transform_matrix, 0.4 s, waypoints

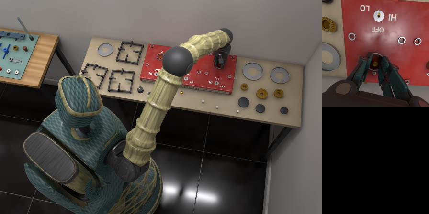R 817 -186 904, 0 -1 -100, -25 97 -1, 26. Base. Camera -60 -636 2482, 27 31 -91, 63 -77 -8
matrix: -0.967 -0.254 -0.003 0.817 -0.254 0.967 -0.008 -0.186 0.005 -0.007 -1.000 0.904; gripper: 0.026
base: 0.000 0.000 0.000

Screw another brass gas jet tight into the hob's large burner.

matrix: -0.875 -0.483 0.001 0.817 -0.483 0.875 -0.005 -0.187 0.002 -0.005 -1.000 0.903
